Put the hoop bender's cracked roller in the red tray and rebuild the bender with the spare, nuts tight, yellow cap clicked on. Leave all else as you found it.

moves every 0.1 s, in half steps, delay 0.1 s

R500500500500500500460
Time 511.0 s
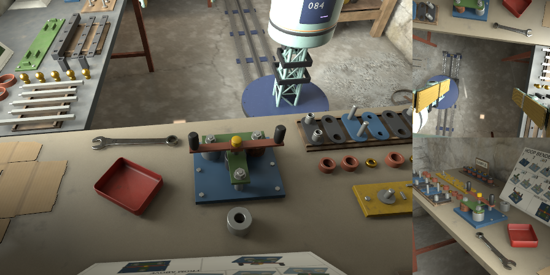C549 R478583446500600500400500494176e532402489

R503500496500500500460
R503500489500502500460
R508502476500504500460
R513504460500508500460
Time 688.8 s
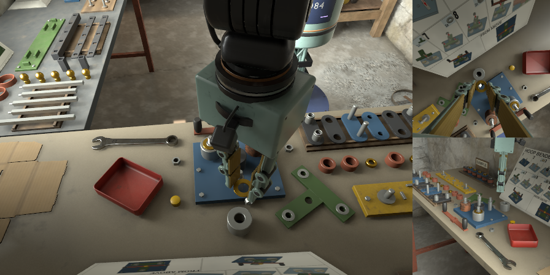C549 R512611314501600502420499561036e549470407

R494536485494496501500
R497524495
R500510500496500502500
hold
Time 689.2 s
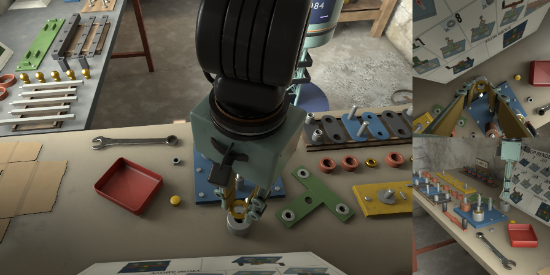C549 R511617311501600501419500559036e548474405

hold
R500512500
R503524501
R503536501
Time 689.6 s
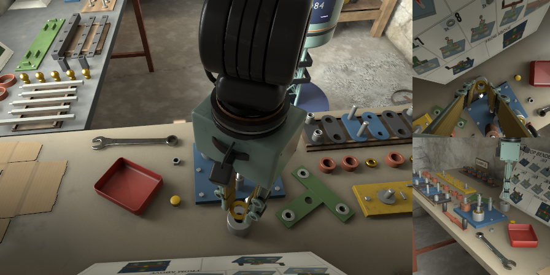C549 R511619311500600500419500559036e548474405

R503536501
R500530500
R500520500
R500508500
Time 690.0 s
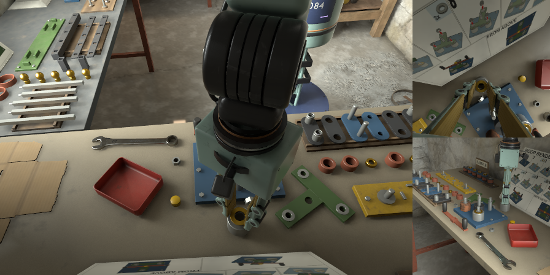C549 R512626311500600500419500559036e547478404

hold
hold
R500504500500500500508
hold
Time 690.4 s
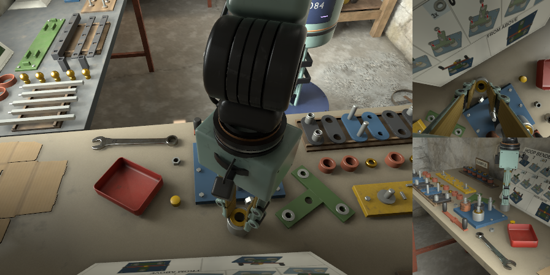C549 R512626311500600500419500559036e547478404

hold
hold
R500500500
R500496500
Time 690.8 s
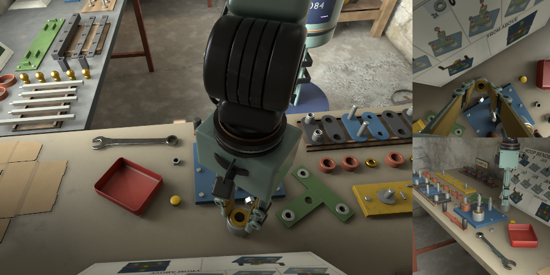C549 R512626311500600500419500559044e547478404

R501482502
R503462505
R506446520500500500522
R512440541
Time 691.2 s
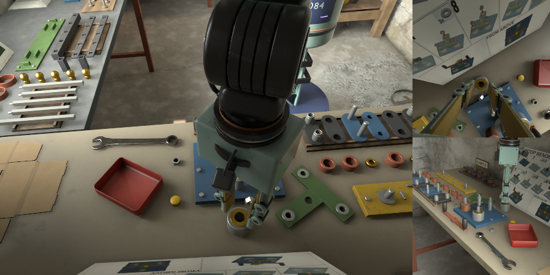C549 R512619313500600500419500559044e548471406

R519442567
R526448586
R530460597
R530472602
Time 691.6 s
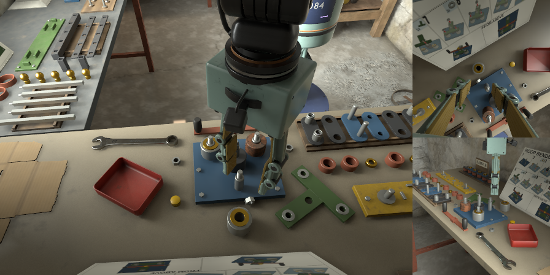C549 R517610327499600498419501559066e551456414

R531484603
R531498603
R527510592
R521524572
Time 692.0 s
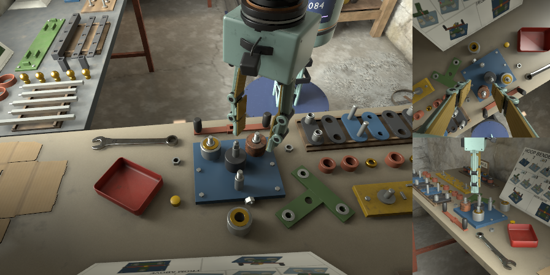C549 R523607351499600497419501559066e554436427

R515546546
R507570523
R502580508
R502570504
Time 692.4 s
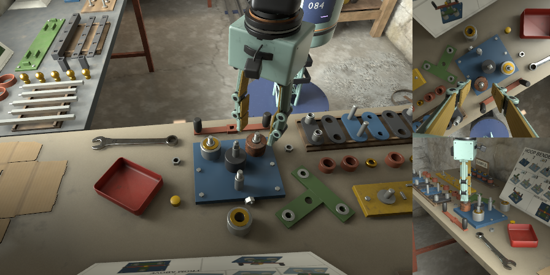C549 R525618358500600499419500559066e553438426

R503546501
R502526499
R500512500
hold
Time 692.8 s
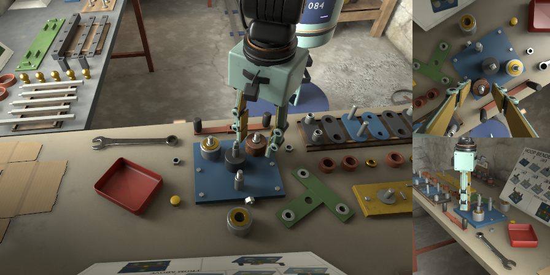C549 R525627358500600500419500559066e551446420

hold
R500500500500500500460
R500502500500500500460
R500502500500500500460
R500500500500500500460
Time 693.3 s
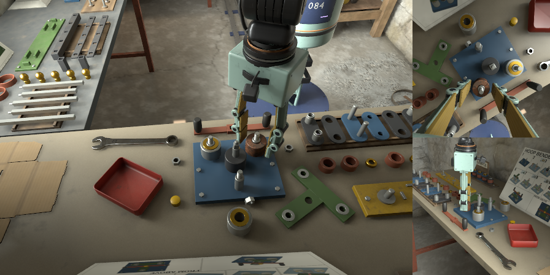C549 R525628358500600500419500559057e551446420

R500498500500500500460
R500498500500500500490
R500498500498500501490
R500498500498500501490
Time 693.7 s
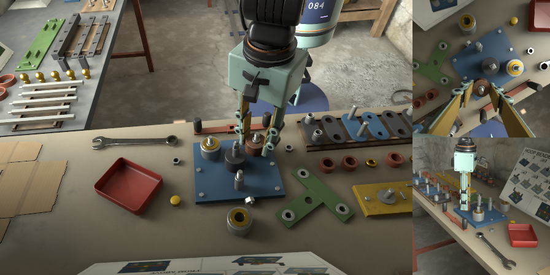C549 R525628358500600500419500559049e551446420

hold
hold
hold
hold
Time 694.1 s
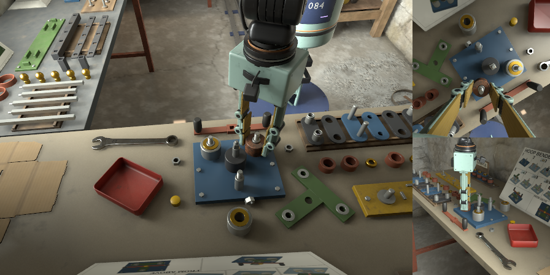C549 R525628358500600500419500559049e551446420

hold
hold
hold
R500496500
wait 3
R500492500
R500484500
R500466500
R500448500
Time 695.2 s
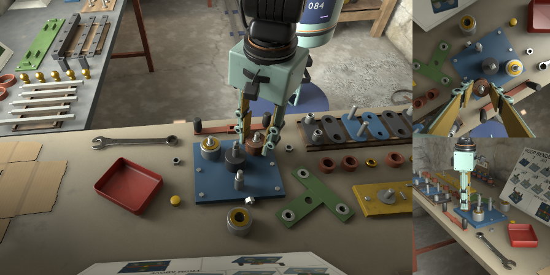C549 R525626358500600500419500559049e551444422

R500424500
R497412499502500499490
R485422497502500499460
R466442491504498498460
